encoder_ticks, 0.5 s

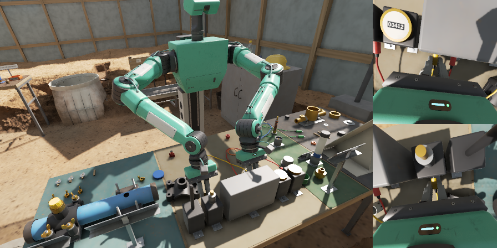R joints 88 37 -110 75 -101 53 -135, 763 -278 58, 35 1 -94, 1 -100 -1, 13. L joints 84 -2 -107 53 77 -64 63, 760 -62 59, 34 2 -94, 2 -100 -1, 14. Torso joints 669. Base. Camera 1183 -463 642, -82 26 -51, 33 94 -6
3049,2466,794,2900,899,2651,508,13,3006,2024,835,2650,2919,1323,2763,14,669,0,0,2048

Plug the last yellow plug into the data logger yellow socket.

3042,2457,793,2882,876,2625,517,0,3000,2019,834,2629,2904,1347,2751,0,669,0,0,2048
